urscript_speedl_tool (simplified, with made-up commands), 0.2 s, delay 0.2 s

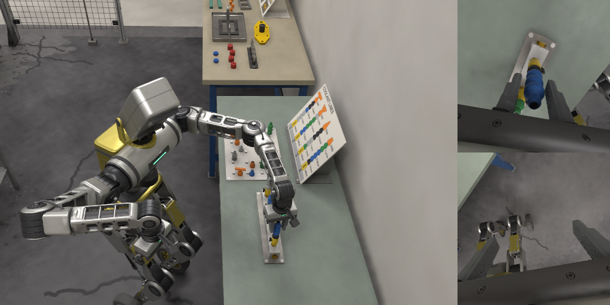R -177 1099 677, 0 100 0, -50 0 -86, 110. L 224 1274 918, 1 100 0, -97 1 -23, 36. Base. Camera 2193, 2 70 72, 100 -3 0

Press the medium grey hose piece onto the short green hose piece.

right: speedl(in_tool([0.000, 0.000, 0.000, 0.00, 0.00, 0.00]), a=5)
right: rq_move(0)
left: speedl(in_tool([0.000, -0.001, -0.105, 0.00, 0.00, 0.00]), a=5)
left: rq_move(171)
set_base([0.000, 0.000, 0.00])
